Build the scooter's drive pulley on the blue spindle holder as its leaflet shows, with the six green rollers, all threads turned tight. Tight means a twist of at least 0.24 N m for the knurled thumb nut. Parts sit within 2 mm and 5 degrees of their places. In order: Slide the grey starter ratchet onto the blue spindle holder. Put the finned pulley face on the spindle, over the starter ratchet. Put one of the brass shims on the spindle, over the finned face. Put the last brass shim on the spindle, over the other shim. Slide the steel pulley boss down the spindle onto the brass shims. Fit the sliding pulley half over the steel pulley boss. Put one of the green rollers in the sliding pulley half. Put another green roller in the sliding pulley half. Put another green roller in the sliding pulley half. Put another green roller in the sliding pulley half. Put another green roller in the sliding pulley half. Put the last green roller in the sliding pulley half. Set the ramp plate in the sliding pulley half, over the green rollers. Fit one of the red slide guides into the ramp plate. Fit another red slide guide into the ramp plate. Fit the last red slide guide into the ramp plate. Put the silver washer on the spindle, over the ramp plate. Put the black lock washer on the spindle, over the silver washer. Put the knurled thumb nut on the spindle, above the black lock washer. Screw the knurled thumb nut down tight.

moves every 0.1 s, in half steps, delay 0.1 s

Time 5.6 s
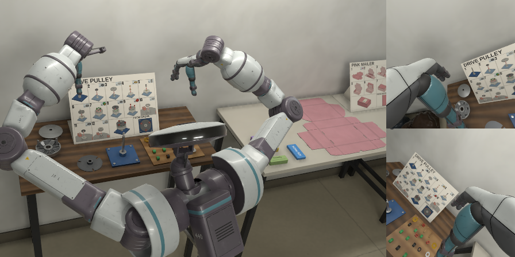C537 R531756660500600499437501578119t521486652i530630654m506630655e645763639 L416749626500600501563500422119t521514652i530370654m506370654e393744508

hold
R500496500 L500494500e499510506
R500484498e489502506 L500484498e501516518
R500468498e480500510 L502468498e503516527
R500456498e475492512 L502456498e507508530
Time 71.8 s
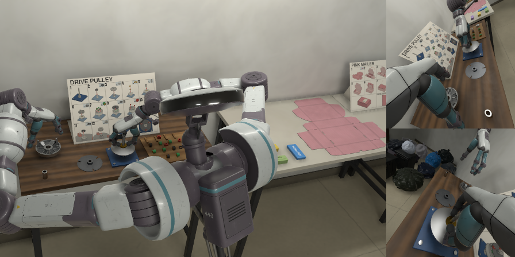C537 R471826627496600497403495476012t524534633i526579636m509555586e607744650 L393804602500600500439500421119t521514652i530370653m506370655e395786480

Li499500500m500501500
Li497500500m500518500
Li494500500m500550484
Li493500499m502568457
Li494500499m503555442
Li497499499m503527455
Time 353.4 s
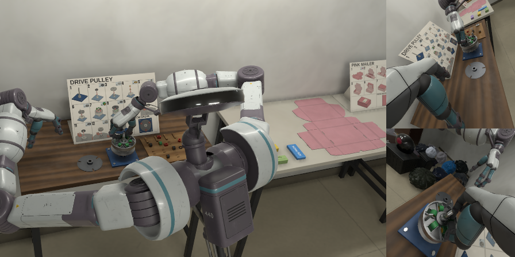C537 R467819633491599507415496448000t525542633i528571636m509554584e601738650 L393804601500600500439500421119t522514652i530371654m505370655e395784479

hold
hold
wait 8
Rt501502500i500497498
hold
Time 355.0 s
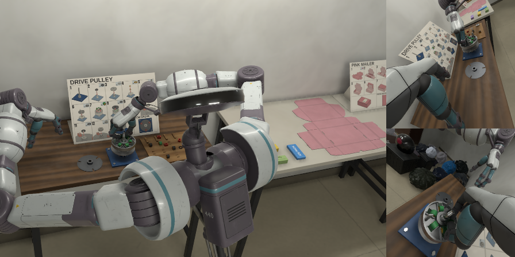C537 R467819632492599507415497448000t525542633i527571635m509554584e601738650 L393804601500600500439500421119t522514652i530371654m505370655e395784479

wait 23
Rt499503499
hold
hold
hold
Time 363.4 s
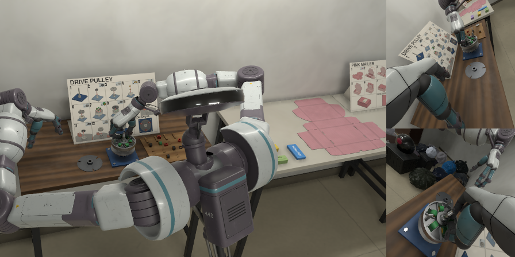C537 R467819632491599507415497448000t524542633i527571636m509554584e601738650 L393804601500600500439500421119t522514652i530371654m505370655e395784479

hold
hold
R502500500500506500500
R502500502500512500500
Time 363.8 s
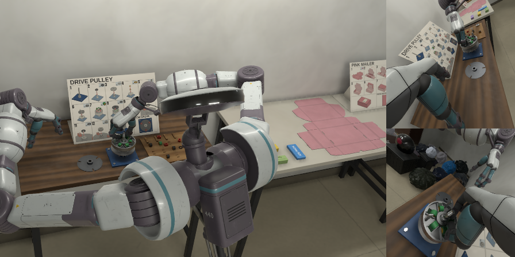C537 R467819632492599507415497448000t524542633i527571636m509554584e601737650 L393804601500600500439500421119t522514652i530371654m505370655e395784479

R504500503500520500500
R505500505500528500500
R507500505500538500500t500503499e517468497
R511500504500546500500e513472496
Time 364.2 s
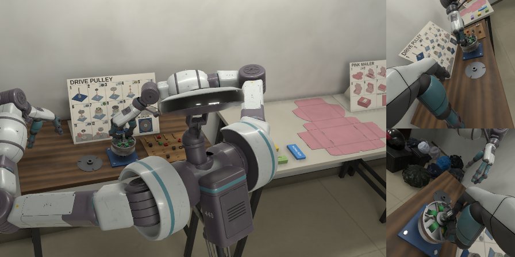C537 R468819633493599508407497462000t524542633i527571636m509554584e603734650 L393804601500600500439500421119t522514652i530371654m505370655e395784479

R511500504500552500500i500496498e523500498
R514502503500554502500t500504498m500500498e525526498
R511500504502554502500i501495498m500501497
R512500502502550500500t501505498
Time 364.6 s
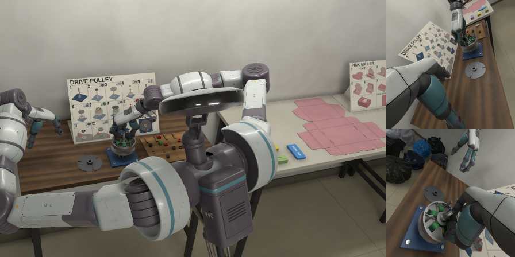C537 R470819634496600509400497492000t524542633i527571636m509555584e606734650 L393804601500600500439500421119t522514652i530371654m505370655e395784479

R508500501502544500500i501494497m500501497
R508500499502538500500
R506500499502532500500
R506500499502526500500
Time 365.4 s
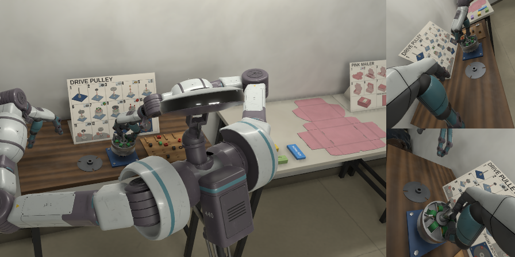C537 R473819634500599511407496537001t524542634i527571636m509556579e606740650 L393804602500600500439500421119t522514652i530371654m505370655e395784479

Rm500499504
R500500500502500500500
hold
R500500500
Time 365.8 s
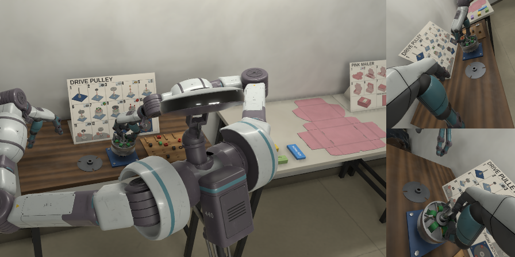C537 R473819634500599511407496538000t524542634i528571636m509555583e606739650 L393804602500600500439500421119t522514652i530371654m505370655e395784479

hold
Rm500500501
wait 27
Rt501502499i500498499
Rt500501499i500499499
Rt500499500i500501500
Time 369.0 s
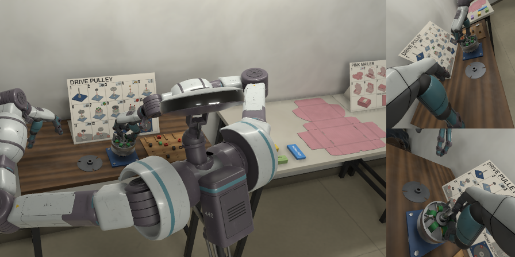C537 R473819634500599511407496538000t524542634i528571636m509555584e606740650 L393804601500600500439500421119t522514652i530371654m505370655e395784479

hold
Rt500499500i500501500
Rt500498500i500502500
Rt500496500i500503500
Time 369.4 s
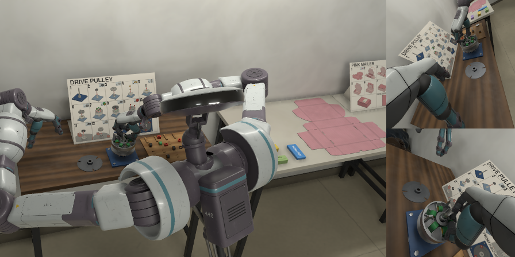C537 R473819634500599511407496538001t524542633i527572636m509555584e606740650 L393804601500600500439500421119t522514652i530371654m505370655e395784479

Rt500493501i499507500m500500502
Rt500493501m500500505
Rt500493500i499504499m500500507
Rt500495500m500500506
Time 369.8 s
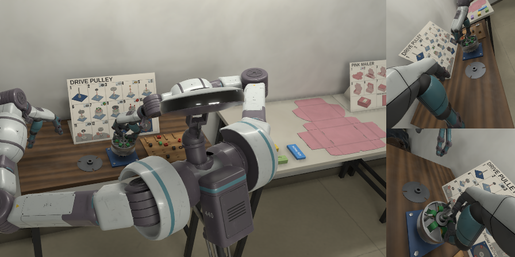C537 R473819634500599511407496538009t524537633i527578636m509555587e606739650 L393804601500600500439500420119t522514652i530371654m505370655e395784479

R502496500m500500504
R502488500
R502476500t500498501
R500468500t500500501m500500501
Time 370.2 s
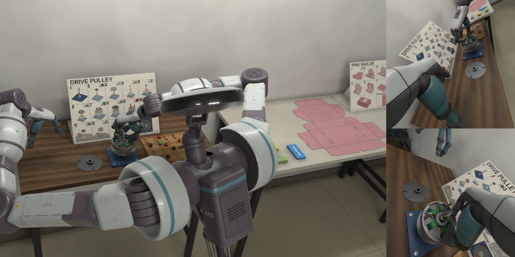C537 R473818634501599511408496538012t524534633i526579635m509554592e606739650 L393804602500600500439500421119t522514652i530371654m505370655e395784479

R500464500498498500500
R502466500498496500500t500502500
R513470508498492500500t500503499e523476496
R527476517498484500500t500504499
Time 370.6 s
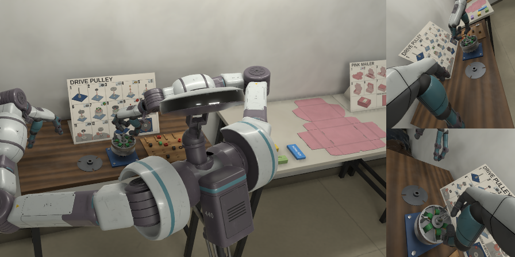C537 R473811634500599511407496536012t524534634i526579635m509554593e609735649 L393804601500600500439500421119t522514652i530371654m505370655e395784479

R547488529496476499500
R564500538494468501500
R579516547494464499500e596498475
R584524552494460499500e586494473
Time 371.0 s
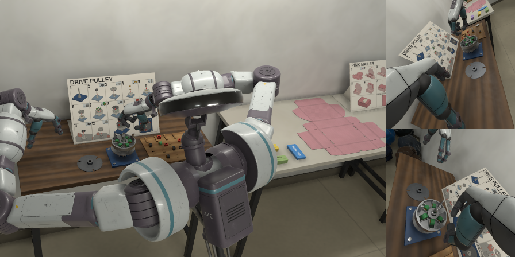C537 R483809640498600508402497519009t524538633i526579635m509554593e625734645 L393804601500600500439500421119t522514652i530371654m505370655e395785479

R582524554494460499500e576498473
R578530549492462499500e568520476
R569526547492464499500e550520481
R564534540492468499500e535520486
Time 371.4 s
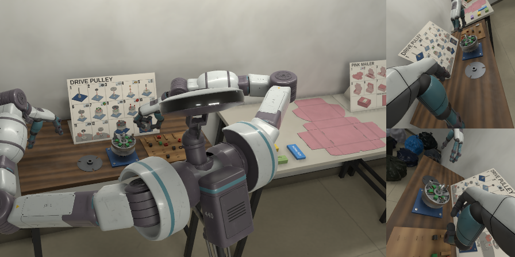C537 R499813649497600505400497492008t524538633i526579635m509554593e638736640 L393803602500600500439500420119t522514652i530371654m505370655e395784479

R553542534494472497500
R542546528496476497500
R531550522496480497500
R522556514496484497500
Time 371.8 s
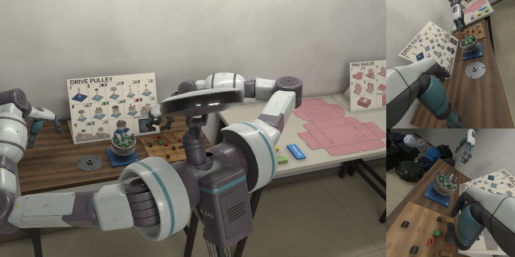C537 R509820655497600501403497475008t524538633i526579635m509554593e641739639 L393804602500600500439500421119t522514652i530371654m505370655e395785479

R511554506498488498500
R502546502500492498500
R500532500500496500500
hold
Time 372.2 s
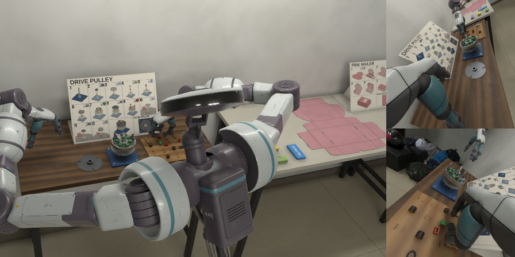C537 R512831657498600500406498467008t524538633i526579635m509554593e639744640 L393804602500600500439500421119t522514652i530371654m505370655e395785479

hold
R500500500
hold
hold
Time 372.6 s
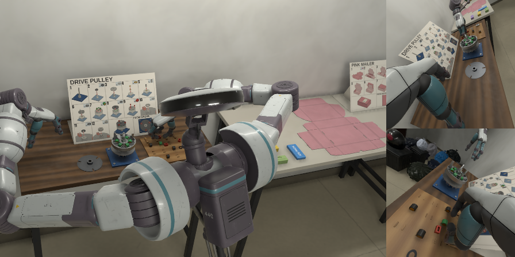C537 R512833657498600500406498466008t524538633i526579635m509554593e639744640 L393804601500600500439500421119t522514652i530371654m505370655e395785479

hold
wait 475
R501504492
R503510484500502500500
R503518482500504500500e502498498
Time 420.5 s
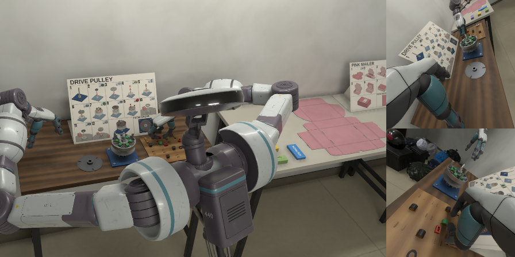C537 R512833656498600500406498466008t524538633i526579635m509554593e640745640 L393804602500600500439500421119t522514652i530371654m505370655e395785479

R502522488e500496500
R501520496e496500501
R500516498
R498506500
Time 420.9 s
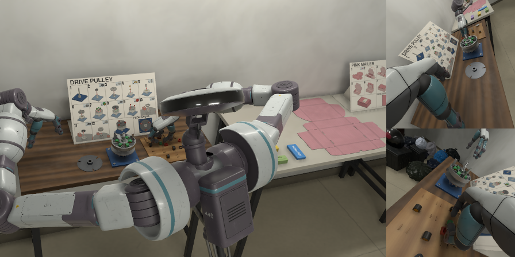C537 R512837654498600499405498468008t524538633i526579635m509554593e639744640 L393804601500600500439500420119t522514652i530371654m505370655e395784479

hold
R500500500
hold
hold
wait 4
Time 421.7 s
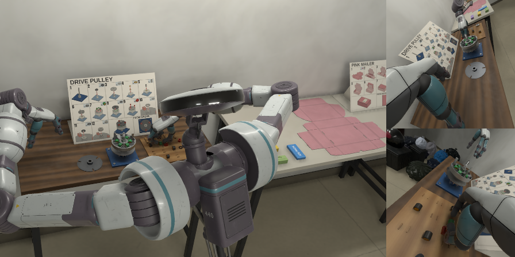C537 R512838654498600500405498468008t524538633i526579635m509554593e639745640 L393804601500600500439500421119t522514652i530371654m505370655e395784479

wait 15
Ri500498500
Rt499503500i500495500
hold
Rt500504500i501495500
Ri500495500
Rt500503500i500495500
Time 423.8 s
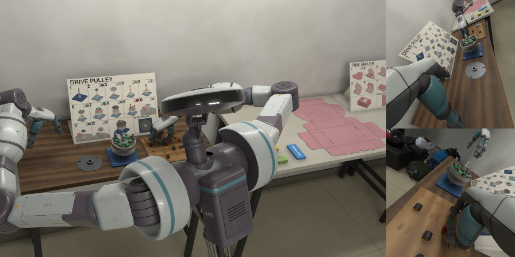C537 R512838654498600500405498468002t524541633i527573635m509554593e639745640 L393804601500600500439500421119t522514652i530371654m505370655e395784479

Rt500503500i500495500
Rt500499500i500499500
Rt501502499i501498498m500500498
Rt501504498i501496497m500499496
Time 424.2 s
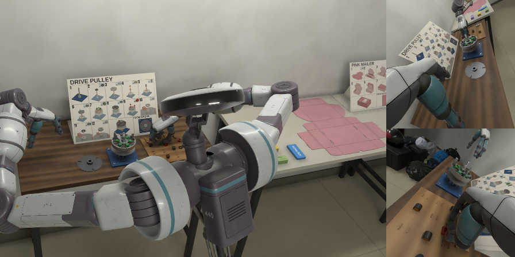C537 R512838654498600500405498468000t524542633i527570636m509554593e639745640 L393804601500600500439500421119t522514652i530371654m505370655e395784479

R500498500
R500490500t501506498i501495498m500500496
R500478500m500500496
R500462500500498500500m500500496
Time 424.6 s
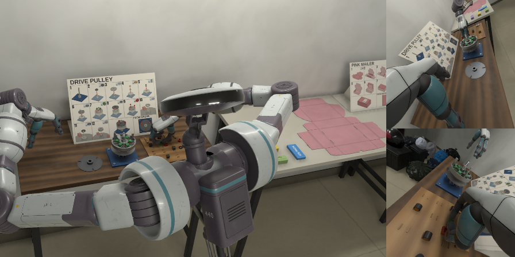C537 R512837654498600500405498468000t524542633i527570636m509554588e640744639 L393804602500600500439500421119t522514652i530371654m505370655e395784479

R498448498500496500500i501494497m500500496
R493438493500494500500
R486434487502494500500m500500496
R475434479502492500500e487478506
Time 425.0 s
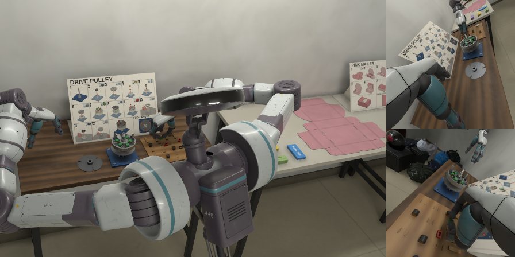C537 R512828653498600500406498466000t524542634i528570636m509554584e641742639 L393804602500600500439500421119t522514652i530371654m505370655e395784479

R467438471502490500500m500500497e476476510
R456444463502488500500m500501498e467476514
R452452463502488500500e463480515
R457468468502490500500e465486514
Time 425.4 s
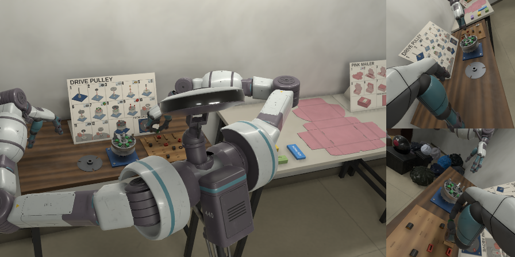C537 R505815648497600501409498459000t524542634i528570636m509554580e637738641 L393804602500600500439500420119t522514652i530371654m505370655e395784479

R460474474502492502500m500501499e465490512
R457484478502490502500e463494513
R447488476502488502500e450494517
R431484475502486502500e433490520
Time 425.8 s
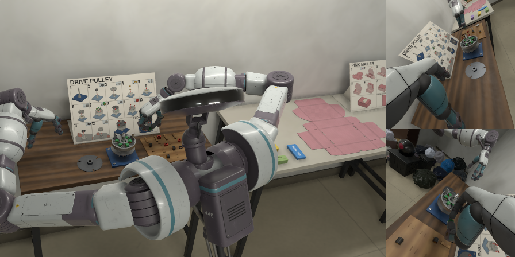C537 R496809642496600503412498453001t524542634i528570636m509556579e630736644 L393804601500600500439500421119t522514652i530371654m505370655e395784479

R418478469504486503500e423488520
R409476465504484503500e411490520
R411482463504482503500e407492517
R422494469503484505500e416498513
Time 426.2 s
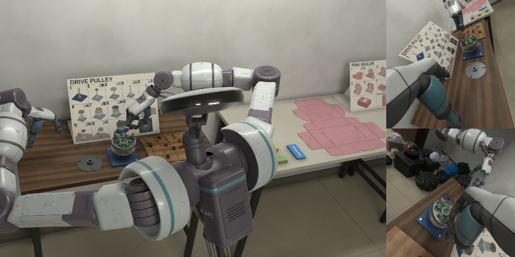C537 R478805636494600504418497443001t524542634i528570636m509556579e610733649 L393804601500600500439500421119t522514652i530371654m505370655e395784479

R437508476503488505500e433502508
R460524484502492502500
R475532491502494502500
R492540497
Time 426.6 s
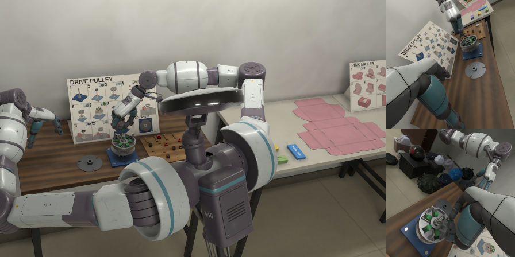C537 R467806632492600505422497437001t524542634i528570636m509556579e600734650 L393803602500600500439500421119t522514652i530371654m505370655e395784479

R498530500
R500514500
hold
hold
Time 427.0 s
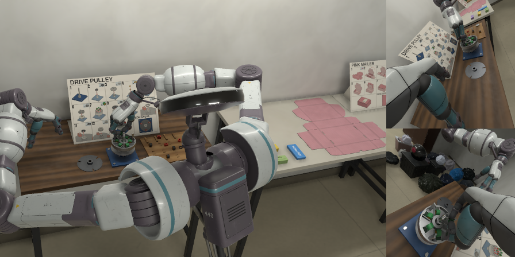C537 R466812632491599505423497436001t524542634i528570636m509556579e599737651 L393804602500600500439500421119t522514652i530371654m505370655e395784479

hold
hold
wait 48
Rt501506497i500495498
hold
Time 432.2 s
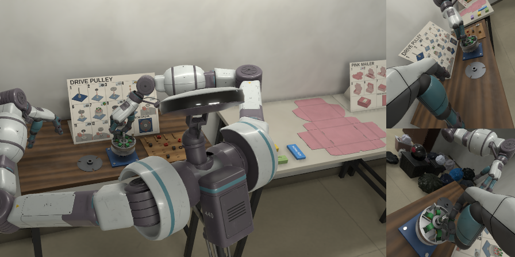C537 R466812632491599506423497436001t524542634i528570636m509556579e599737651 L393804601500600500439500421119t522514652i530371654m505370655e395784479

hold
hold
hold
hold
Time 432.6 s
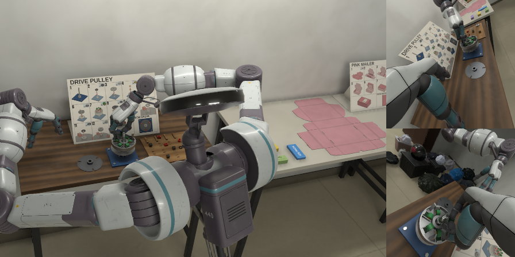C537 R466812632491599506423497436001t524542633i527571636m509556579e599737651 L393804601500600500439500421119t522514652i530371654m505370655e395784479

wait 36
R502504502500504502500
R501510504500510502500i501494497
R503516505499514504500
R504516503499512504500e514498499
R504518503500508502500
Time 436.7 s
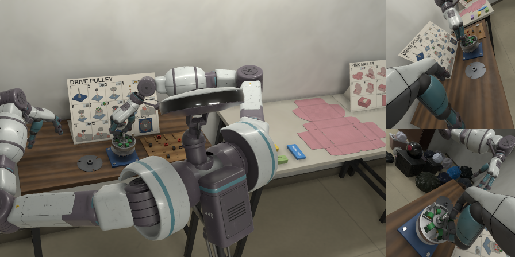C537 R466814632490599506420496440001t524542633i527571636m509556579e600737651 L393804601500600500439500421119t522514652i530371654m505370655e395784479

R500516502
R500512500
hold
hold
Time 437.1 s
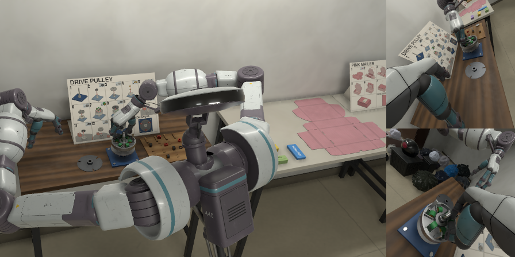C537 R467817632490599506418495443001t524542633i527571636m509556579e601738650 L393804601500600500439500420119t522514652i530371654m505370655e395784479

hold
hold
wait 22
Rt500505498i501493496
hold
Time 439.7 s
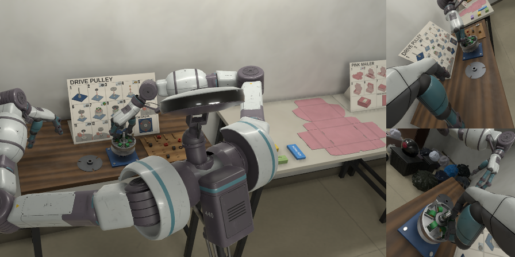C537 R467817632490599506418495443001t524542633i527571636m509556579e601738650 L393804601500600500439500421119t522514652i530371654m505370655e395784479

hold
hold
hold
hold
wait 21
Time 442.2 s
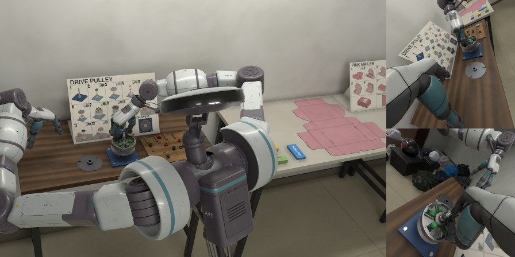C537 R467817632490599506418495443001t524542634i527570636m509556579e601738650 L393804601500600500439500421119t522514652i530371654m505370655e395784479

hold
hold
hold
hold
hold
Rt501506497i501495497
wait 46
R498502500500500498500
R498502498
R498502498500500498500
R500504498
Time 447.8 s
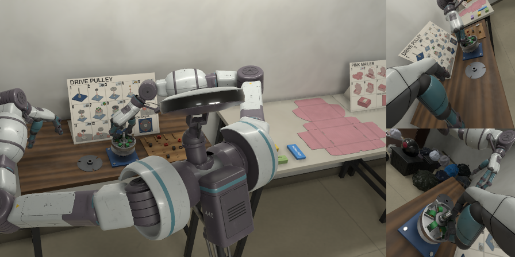C537 R467817632491599506418496443001t524542634i527570636m509556579e600738650 L393804601500600500439500420119t522514652i530371654m505370655e395784479

R500506500
R500508500
hold
hold
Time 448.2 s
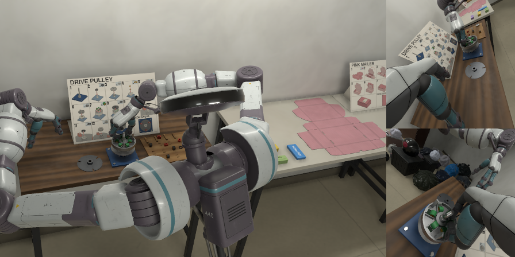C537 R467819632491599506418496443001t524542634i527570636m509556579e600738651 L393804601500600500439500421119t522514652i530371654m505370655e395784479

hold
hold
R500500500
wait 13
Rt501507496i501496498
hold
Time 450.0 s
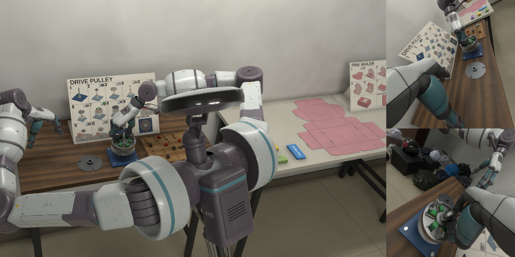C537 R466819632491599506418496443001t524542634i527570636m509556579e600738651 L393804601500600500439500421119t522514652i530371654m505370655e395784479

hold
hold
hold
hold
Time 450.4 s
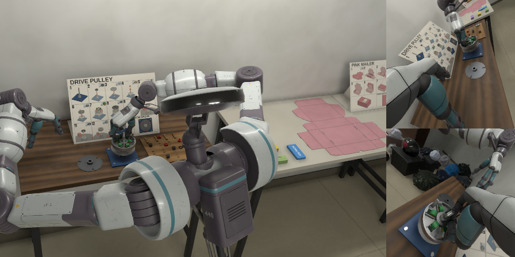C537 R466819632491599506418496443001t524543633i527571636m509556579e600738651 L393804601500600500439500421119t522514652i530371654m505370655e395784479

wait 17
Rt501505498i501494497
hold
hold
hold
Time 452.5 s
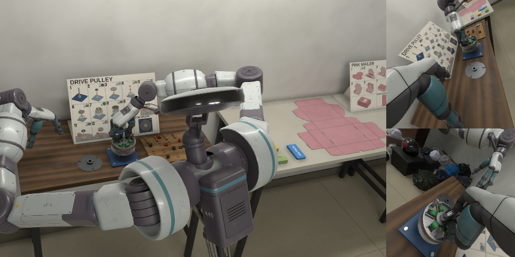C537 R466819632491599506418496443001t524542633i527571636m509556579e600738651 L393804601500600500439500421119t522514652i530371654m505370655e395784479

hold
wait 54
Rt501505498i501493496
hold
hold
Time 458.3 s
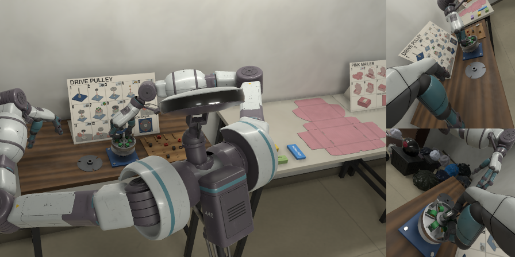C537 R466819632491599506418496443001t524542633i527571636m509556579e600738651 L393804601500600500439500421119t522514652i530371654m505370655e395784479

hold
hold
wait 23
Li499500500m500506500
Li496500499m500531495
